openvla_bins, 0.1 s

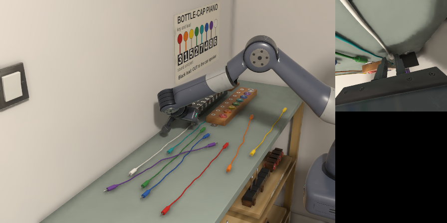R 98 35 1498, 42 31 85, -85 -19 49, 21. Base. Camera 1467, -2 -92 -40

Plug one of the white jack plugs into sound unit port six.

128 128 128 128 128 128 48 128 128 128
